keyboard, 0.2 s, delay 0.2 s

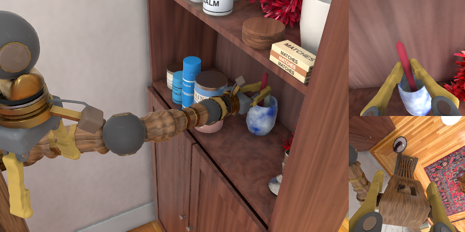R -183 383 342, 0 100 0, -35 0 -94, 100. L 267 597 890, 84 -1 54, 54 0 -84, 13. Camera 1697, 0 62 79, 100 0 0

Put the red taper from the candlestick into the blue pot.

L> d1 f4 x13
